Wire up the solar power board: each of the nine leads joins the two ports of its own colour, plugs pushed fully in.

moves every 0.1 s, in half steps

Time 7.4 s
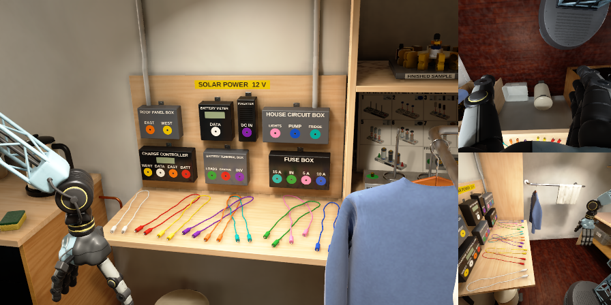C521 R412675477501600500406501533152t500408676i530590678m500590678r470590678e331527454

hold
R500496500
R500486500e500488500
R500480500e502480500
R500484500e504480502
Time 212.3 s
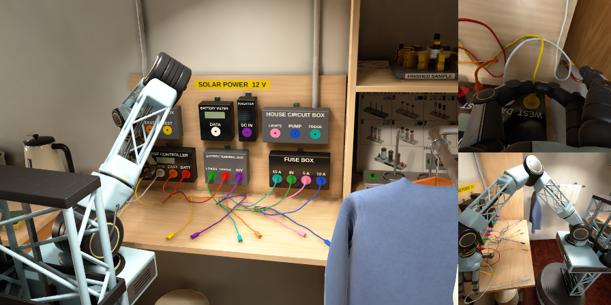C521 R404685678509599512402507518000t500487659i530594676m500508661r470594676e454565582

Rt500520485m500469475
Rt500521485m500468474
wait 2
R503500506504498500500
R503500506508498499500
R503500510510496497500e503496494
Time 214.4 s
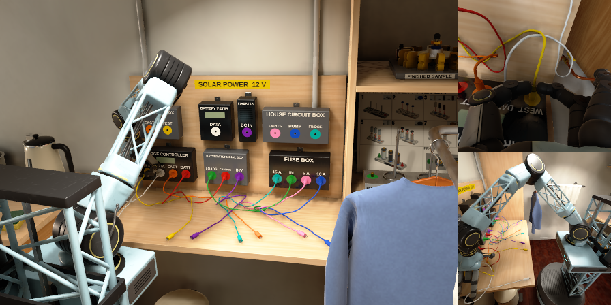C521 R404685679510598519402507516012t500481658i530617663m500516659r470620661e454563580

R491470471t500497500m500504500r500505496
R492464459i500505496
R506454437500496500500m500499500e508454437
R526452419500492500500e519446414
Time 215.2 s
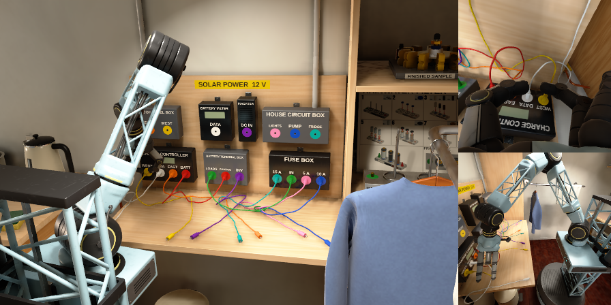C521 R414672656507597522400506508019t500478658i530625657m500520660r470625657e457546553

R581492446500488502500
R581496449500488502500
R583498451500486502500
R586500453500486502500
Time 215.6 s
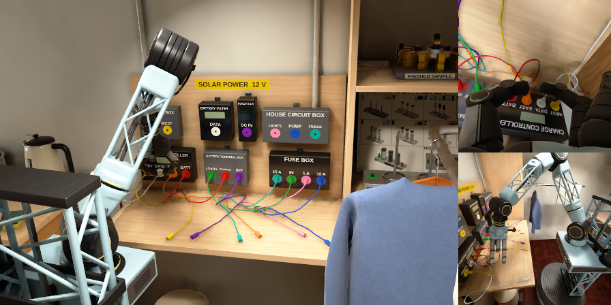C521 R431670646504597524400504499018t500478658i530625657m500520660r470625657e465544537

R590500453500486502500e555512426
R594502452500486502500e561518425
R597504450500486502500e563524423
R601506449502486502500e564530421
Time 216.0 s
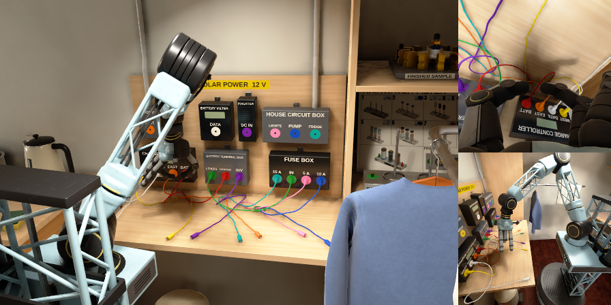C521 R449671636500597524401503489018t500478658i530625657m500520660r470625657e477547522

R606506451502484502500e566538417
R613506448500482502500e568546415
R617508446500482502500e567554413
R619510448500482502500
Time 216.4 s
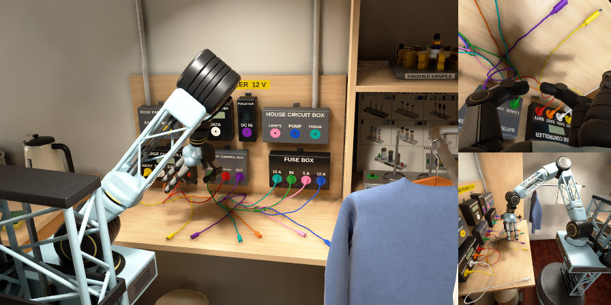C521 R471672625495597525403501476018t500478658i530625657m500520660r470625657e491556504

R621512445500482502500
R621514447500482502500
R621514449502482502500
R622516451502482502500e549574433
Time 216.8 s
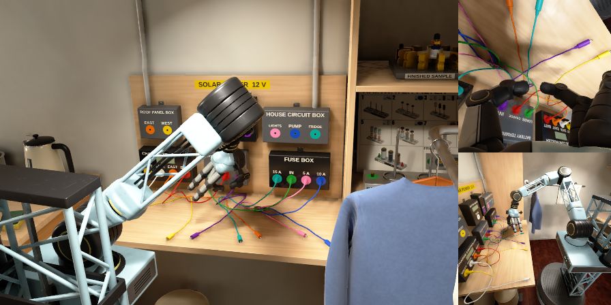C521 R496675614490596525407500464018t500478658i530625657m500520660r470625657e502570488

R620518452500482502500e546576441
R622520451500482502500e541576452
R620522454500480502500e536572462
R622524455500480502500e533570470
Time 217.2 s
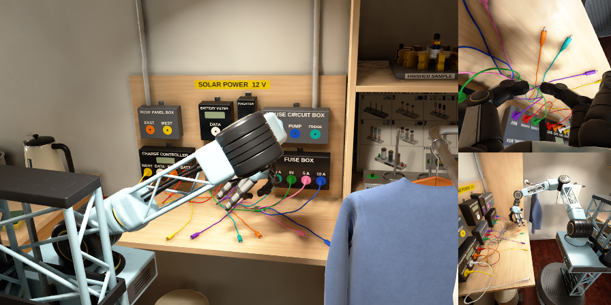C521 R520678604484596524413498451018t500478658i530625657m500520660r470625657e511586476

R621528460500480502500e532570483
R619536462500480502500e533572493
R613546468498482502500e535572505
R589558485498484502500
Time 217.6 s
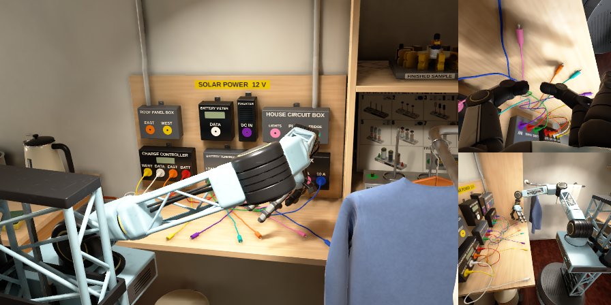C521 R543685596478595522421496439018t500478658i530625657m500520660r470625657e518601474

R559566502498488502500
R522554514500492500500
R500534516
R489516513
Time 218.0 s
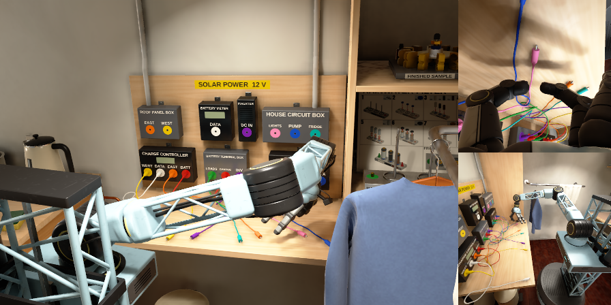C521 R551696597475595521425495434018t500478658i530625657m500520660r470625657e522610478

R493508509
hold
hold
hold
hold
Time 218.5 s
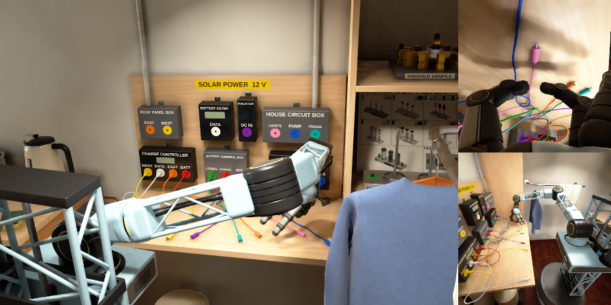C521 R550697598476595520425495434018t500478658i530625657m500520660r470625657e522610479

R498500500
hold
hold
hold
R500490500500508500500
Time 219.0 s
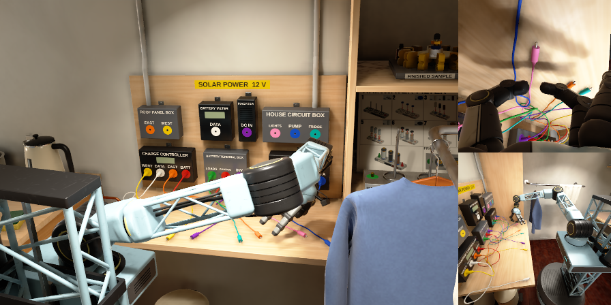C521 R550697598476595520425495434018t500478658i530625657m500520660r470625657e522610479

R500476498500518500500
R498460496500534500500e482462482
R497450494498548500500e473446475
R497448494500562502500
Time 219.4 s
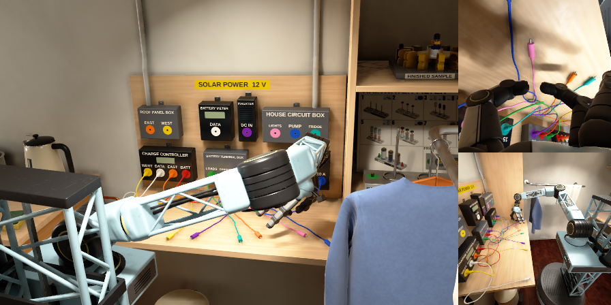C521 R550691597481595525412495452018t500478658i530625657m500520660r470625657e519603475

R497450494500570502500
R497462492500572500500
R495468494500574500500
R495476492500574500500e446410505
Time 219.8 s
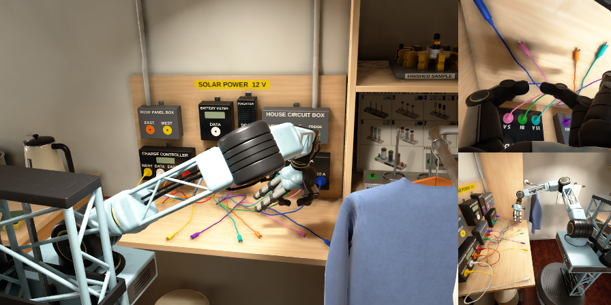C521 R550682596495595531400495500018t500478658i530625657m500520660r470625657e509585473

R497478492500574502500
R499482492500574502500
R499484492500574500500
R497486492500574500500
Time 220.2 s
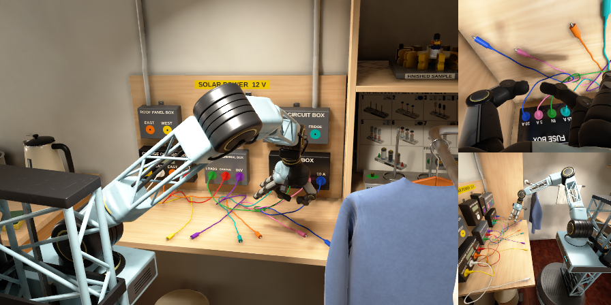C521 R550678595510595530414494550018t500478658i530625657m500520660r470625657e497566478

R497486494500574500500e430416567
R497490494498576500500e433428575
R497492494498576500500e438438579
R497494494498574500500
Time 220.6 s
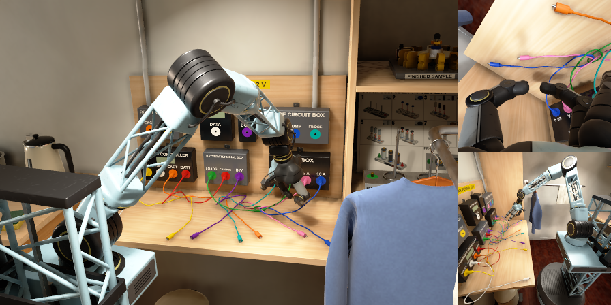C521 R549676593523595520450494587018t500478658i530625657m500520660r470625657e484551493

R499494494500574500500
R498496496500574498500
R497498494498574498500e469480570
R497500494498574500500
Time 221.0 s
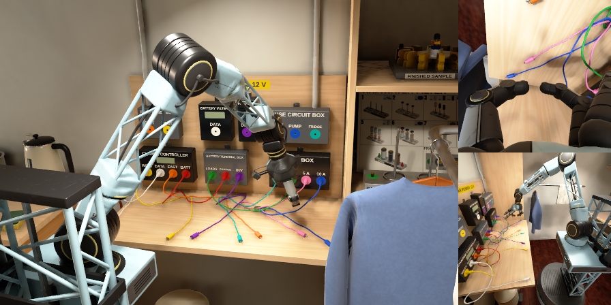C521 R549675592531595507500493600018t500478658i530625657m500520660r470625657e475544508

R501504494500576500500
R500506496500576500500
R498508496498574500500e505512552
R499514494498574500500e515518549
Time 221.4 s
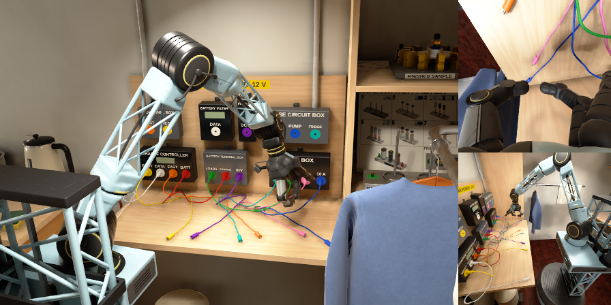C521 R549676590530595490550493586018t500478658i530625657m500520660r470625657e474545519

R502522496498574500500e519524548
R500532500500574498500e525530552
R500548502500570498500e533538549
R506568501500556498500
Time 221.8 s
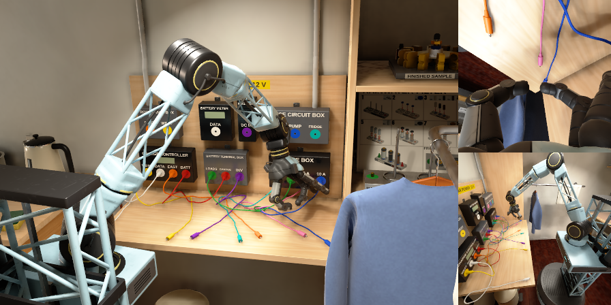C521 R549683590521595477586493550018t500478658i530625657m500520660r470625657e479551529

R510582503500536500500
R510568499500516500500
R510542497500506500500
R506518495
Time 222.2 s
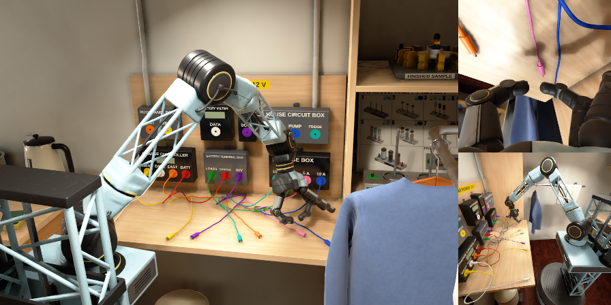C521 R551696589517595474594493535018t500478658i530625657m500520660r470625657e486558535

R504510498
hold
R500500498
hold
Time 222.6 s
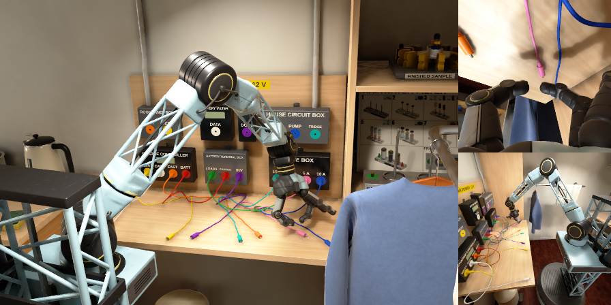C521 R552697589517595474593493535018t500478658i530625657m500520660r470625657e486559535

hold
R500500500
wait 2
R499506508504498502500
R500516516510496503500
R501528526517492506500
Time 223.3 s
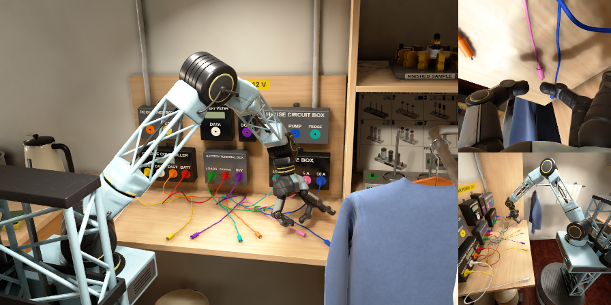C521 R552698591517596477593493536018t500478658i530625657m500520660r470625657e487559534

R501538530521490508500e533522472
R503540526519492508500
R502538518513496507500
R501532508508498503500
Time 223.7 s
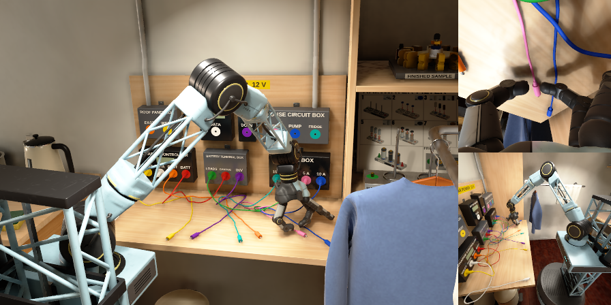C521 R552706596512599488591493540018t500478658i530625657m500520660r470625657e493564531

R500526502
hold
R500506498
Rt500500501
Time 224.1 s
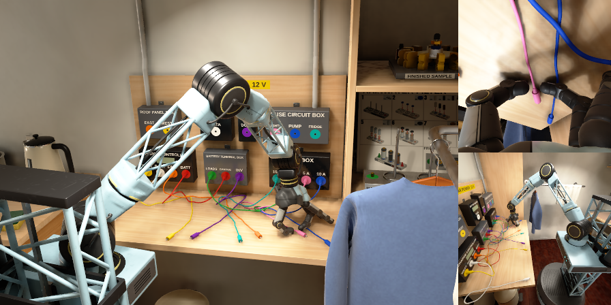C521 R552709596512599490591493540018t500478657i530625657m500520660r470625657e495565531

R500502500t500501501m500498500
Rt500504501m500495500
R502502500
Rt500504501m500495500
R500502500t500503501m500495500
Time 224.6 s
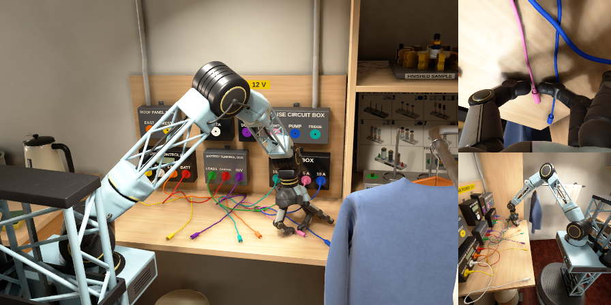C521 R552709596512599490591493540010t500482657i530625657m500515660r470625657e495565531

Rt500503501m500495500
Rt500503500m500495500
Rt500503500m500495500
Rt500504500m500495500
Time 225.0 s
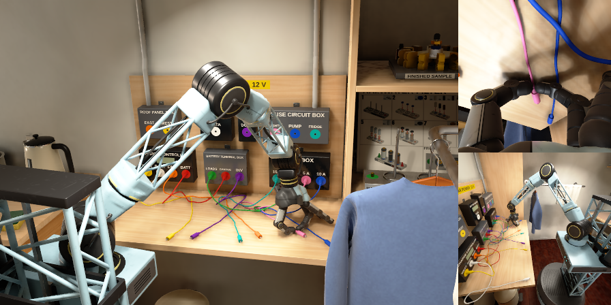C521 R552709596512599490591493540001t500485657i530625657m500510660r470625657e495565531

Rm500501500
Rt500504500m500501499
Rt500506496i500497503m500487492r500498501
Rt500513492i500493506m500475484r500495504
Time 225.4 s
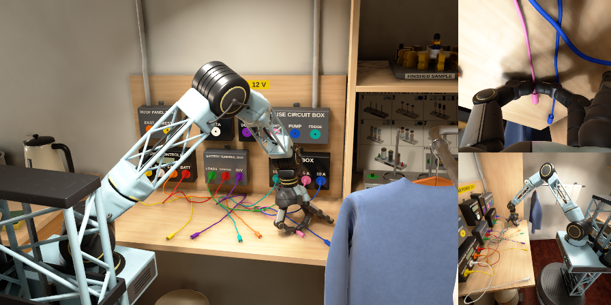C521 R552709596512599490591493540000t500488657i530625657m500510660r470624658e495565531

Rt500518487i500493506m500467476r500493506
R500500500t500516489i500492506m500472479r500492506
R500490500t500514491i500492506m500475483r500492506
R500478500t500512493i500492506m500479487r500492506
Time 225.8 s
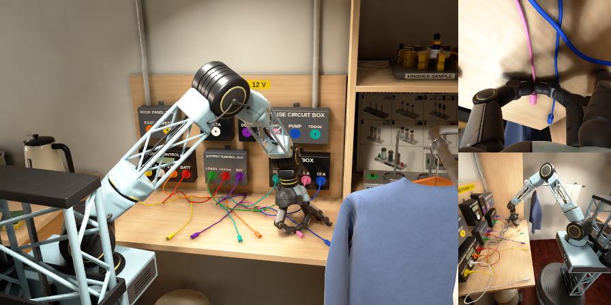C521 R552709596512599490591493540000t500488657i530617664m500508659r470616664e494565531

R498464500t500509495i500492505m500483490r500492505
R496458500t500507495i500492505m500486492r500492505
R496458502t500505497i500494504m500489495r500492505
R494464503t500503498i500495502m500493497
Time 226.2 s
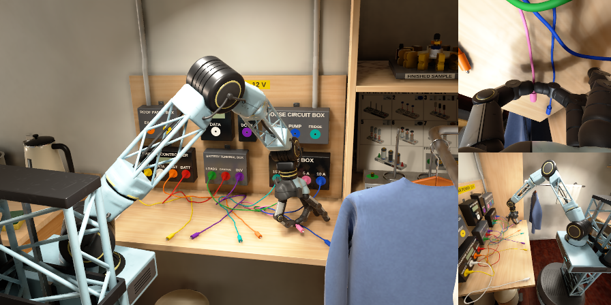C521 R552701596512599490591492540000t500487658i530606671m500508660r470606670e491561529

R496478502i500501499m500494497r500501499
Ri500505496r500506496
Ri500508495r500508495
Ri500507496r500507496
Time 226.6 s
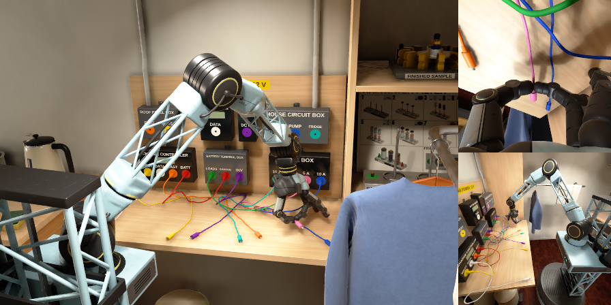C521 R551699597512599490591493540000t500486659i530609669m500508661r470609669e490560529

Rr500504497
R498492500498496500500i500503498r500502498e501500492
R496480502498490500500
R494460505498478502500
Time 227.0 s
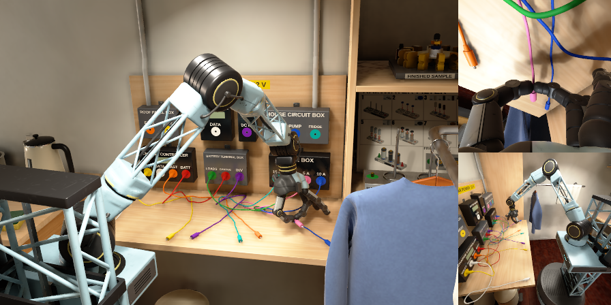C521 R551698597512599490591493542000t500486659i530613666m500508661r470613666e490560528

R491440509498466502500
R487428513496452502500r500501500
R484424516496444502500i500501499r500501499
R484430518496438500500i500502499r500502499e483478470
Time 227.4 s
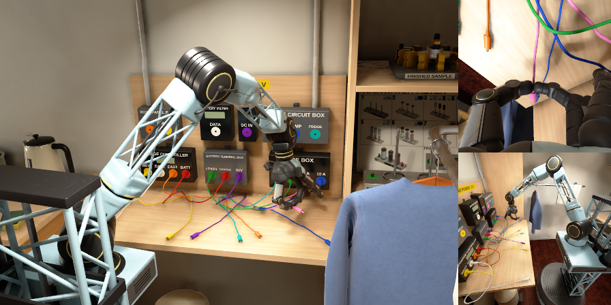C521 R548684599514599492573495568000t500486659i530614665m500508661r470614665e485554523

R484436518496438500500e487480467
R484442518496438500500i500502499r500502499e489484471
R484444520496438500500i500501499r500501499e489486473
R484446520496436500500r500501499
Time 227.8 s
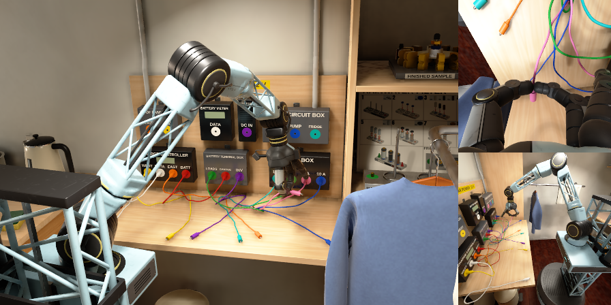C521 R545672603517598496537498593000t500486659i530616664m500508661r470616664e482551517

R484448520498436500500i500501499
R484450520498438500500
R484452520498438498500
R484452522498438498500e501500472
